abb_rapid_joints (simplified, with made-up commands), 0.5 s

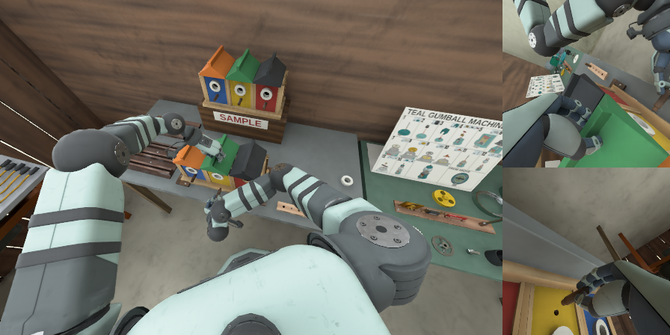R joints 56 5 75 96 51 88 -152, 425 12 831, 87 -45 -19, 17 65 -74, 6, tips 12 38 103, 20 56 106, 5 57 106, -8 33 55. L joints 108 -10 1 56 -60 -42 -74, 520 -28 978, 15 -11 -98, 58 81 -1, 17, tips 11 -24 104, 20 -55 105, 5 -53 105, -9 -35 52. Torso joints 797. Base. Camera 114 -24 1517, 50 -19 -85, -35 -94 0
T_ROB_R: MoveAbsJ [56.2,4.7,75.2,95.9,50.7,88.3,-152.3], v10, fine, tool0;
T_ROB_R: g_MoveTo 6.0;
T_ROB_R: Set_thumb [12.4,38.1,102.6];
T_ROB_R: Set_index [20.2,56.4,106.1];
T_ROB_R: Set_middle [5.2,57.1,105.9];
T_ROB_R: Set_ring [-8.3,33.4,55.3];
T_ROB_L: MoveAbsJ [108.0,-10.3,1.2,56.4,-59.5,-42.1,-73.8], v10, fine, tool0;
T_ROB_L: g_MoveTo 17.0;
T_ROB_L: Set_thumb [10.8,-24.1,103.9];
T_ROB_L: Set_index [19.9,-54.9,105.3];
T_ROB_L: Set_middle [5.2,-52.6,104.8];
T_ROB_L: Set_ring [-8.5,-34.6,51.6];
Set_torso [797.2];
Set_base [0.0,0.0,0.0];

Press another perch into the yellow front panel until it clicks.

T_ROB_R: MoveAbsJ [59.9,0.1,70.4,88.3,49.2,86.1,-150.8], v80, fine, tool0;
T_ROB_R: g_MoveTo 0.0;
T_ROB_R: Set_thumb [13.4,47.4,98.7];
T_ROB_R: Set_index [19.8,52.3,105.3];
T_ROB_R: Set_middle [5.1,53.4,104.9];
T_ROB_L: MoveAbsJ [106.5,-10.3,1.1,55.3,-58.9,-42.5,-74.0], v20, fine, tool0;
T_ROB_L: g_MoveTo 2.3;
T_ROB_L: Set_thumb [13.3,-31.1,102.4];
T_ROB_L: Set_index [19.4,-51.0,104.4];
T_ROB_L: Set_middle [5.1,-49.9,104.3];
T_ROB_L: Set_ring [-8.5,-34.7,51.5];
